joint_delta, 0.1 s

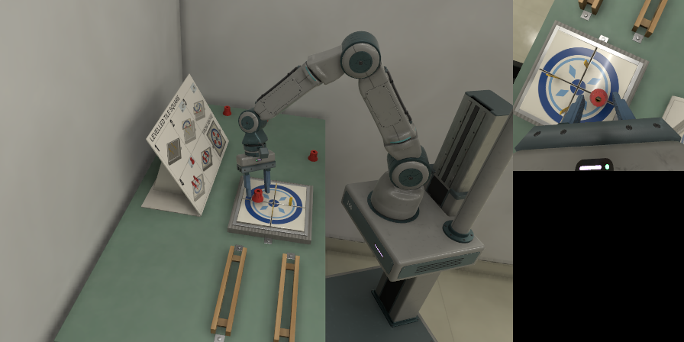R joints 25 29 1 110 23 55 43, 484 -113 69, -4 37 -93, 99 11 1, 52. Torso joints 498. Base. Camera 809 797 915, -26 -74 -62, -96 27 7

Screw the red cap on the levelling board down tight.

R382452455552340382560500 B500500500
